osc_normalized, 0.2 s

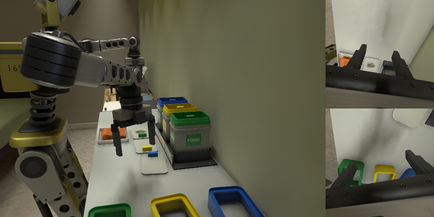R 290 -306 151, 6 -11 -99, 91 42 1, 110. L 399 413 252, 0 0 -100, 100 -5 0, 58. Base. Camera 194 -959 457, 25 93 -27, 96 -26 0

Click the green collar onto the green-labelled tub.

[-0.127, -0.255, -0.066, 0.046, 0.014, -0.158, -1.00, 0.000, 0.000, 0.000, 0.000, 0.000, 0.000, -0.05, 0.000, 0.000, 0.000]
